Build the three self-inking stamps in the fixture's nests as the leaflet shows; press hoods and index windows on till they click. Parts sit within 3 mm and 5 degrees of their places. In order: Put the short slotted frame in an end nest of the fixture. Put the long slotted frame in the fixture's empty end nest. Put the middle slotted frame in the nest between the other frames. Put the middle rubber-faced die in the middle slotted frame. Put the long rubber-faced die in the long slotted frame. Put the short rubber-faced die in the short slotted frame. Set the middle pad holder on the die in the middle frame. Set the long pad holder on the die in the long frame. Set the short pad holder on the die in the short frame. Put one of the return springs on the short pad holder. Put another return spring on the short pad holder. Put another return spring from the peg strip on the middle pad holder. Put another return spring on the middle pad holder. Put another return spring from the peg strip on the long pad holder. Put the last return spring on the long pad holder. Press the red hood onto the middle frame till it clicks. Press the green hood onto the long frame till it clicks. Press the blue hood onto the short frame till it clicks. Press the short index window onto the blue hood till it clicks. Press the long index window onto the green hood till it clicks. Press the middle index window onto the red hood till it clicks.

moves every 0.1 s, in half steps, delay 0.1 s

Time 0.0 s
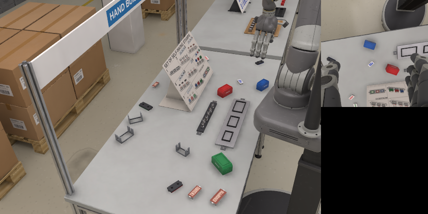C537 R618719659500600500443500418153t500408676i530590678m500590678r470590678e636602575

hold
R500494500
R500482500e500482500
R500466500e501464502
R500454500e500456500
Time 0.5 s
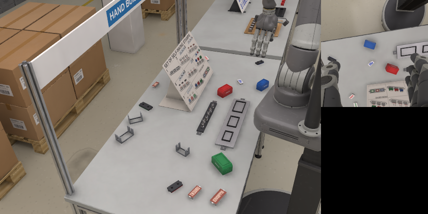C537 R618716659500600500443500418153t500408676i530590678m500590678r470590678e636600574

R500448500e496456495
R500452500e497458497
R499460498e500460500
R500462500e501460502
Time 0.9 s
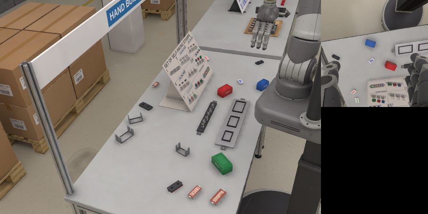C537 R618705659500600500443500418153t500408676i530590678m500590678r470590678e635590574

R500462500e501460502
R500472500e505462506
hold
hold
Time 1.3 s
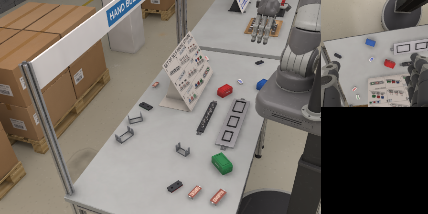C537 R618698659500600500443500418153t500408676i530590678m500590678r470590678e636582574

hold
hold
hold
hold
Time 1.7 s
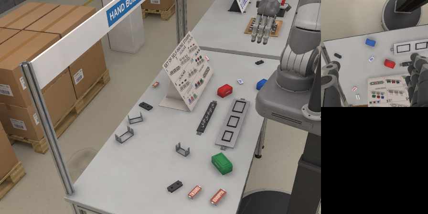C537 R618698659500600500443500418153t500408676i530590678m500590678r470590678e636581575

Ri500506497r500506497
Ri500517492r500517492
Ri500522488r500522488
Ri500523487r500523487
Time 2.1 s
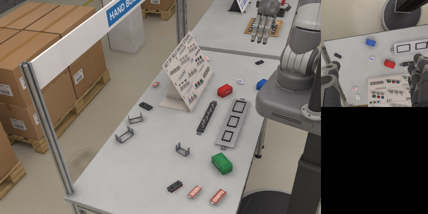C537 R618698659500600500443500418153t500408676i530600674m500590678r470600674e636581575

Ri500518488r500518488
Ri500514489r500514489
hold
hold
R490506488500504500500t500504500m500496500
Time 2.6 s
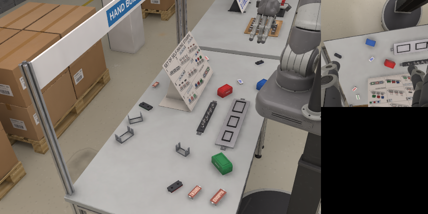C537 R618698659500600500443500418153t500407676i530621660m500590678r470621660e636581575

R476514474500510500500t500512500m500488500
R455524454500520500500
R435536437500528500500t500510499m500490499
R424544423500532500500t500508499m500490499
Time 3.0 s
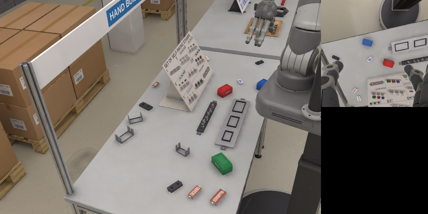C537 R613702654500600500436500423140t500417676i530621660m500580679r470621660e633580572

R417548415500534500500t500508500m500489500
R416548414500534500500t500507500m500488500
R416548414498536501500t500507500m500488500
R414550415500536503500t500507500m500488500
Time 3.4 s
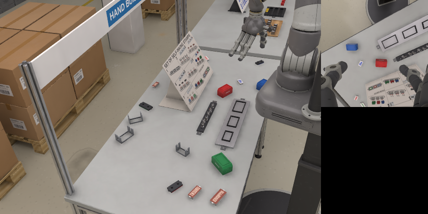C537 R595712636501600500419501442119t500425676i530621660m500568678r470621660e624577567

R416550417500536503500t500507500m500488500
R418548417498534501500t500508500m500488500
R421546420498534501500t500509500m500495500e473508527
R425544425500532503500t500510500m500495500e469510531
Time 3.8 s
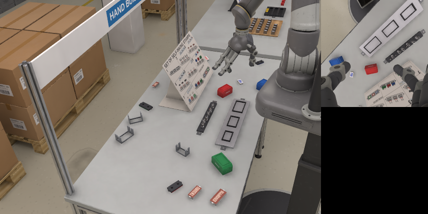C537 R577723617501600500406501467097t500433676i530621660m500553678r470621660e617578569

R430542431500530503500t500510500m500497500e459512529
R431540432500528503500t500510500e452514527
R437538436500526500500t500509500m500498500e447516523
R439534439500526500500t500503500i500503498m500489499r500503497
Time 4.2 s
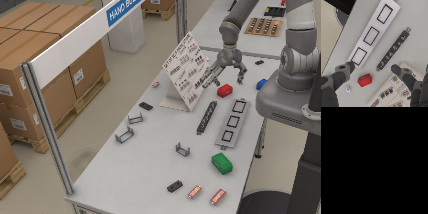C537 R561733600500600500401500490082t500443676i530621660m500549678r470621660e608580575

R439534439500526503500t500502500i500504497m500499500r500504497
R440534440500526503500t500507499i500502498m500490499r500503497e436520514
R440536440500526500500t500503500i500502498m500505501r500504496e431522508
R439536439500526500500r500502498
